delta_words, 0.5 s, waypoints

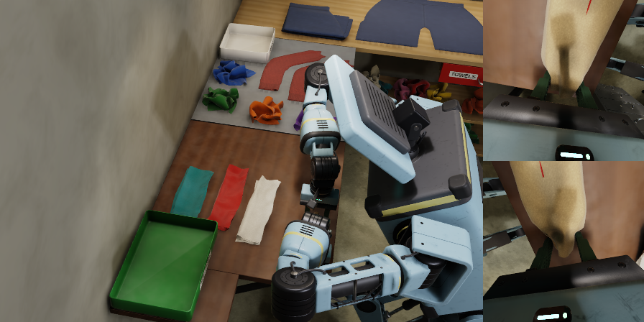R 266 1374 1271, -2 100 -7, -98 -1 19, 45. L 222 1374 1070, 1 100 7, 98 0 -20, 46. Base. Camera 1387, 2 67 75, 100 -3 0

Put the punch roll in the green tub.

R down 1 tipaway 0 close 10 L left 1 down 1 tipaway 0 close 10 B500501500
